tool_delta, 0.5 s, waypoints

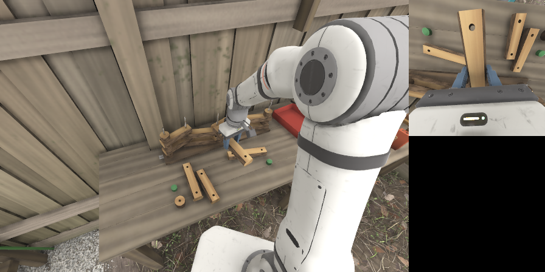R 111 549 453, 0 100 0, -85 0 -53, 43. Base. Head 16 48. Camera 713, 0 74 67, 100 0 0

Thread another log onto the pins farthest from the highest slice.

R478424465499500457488 E499500
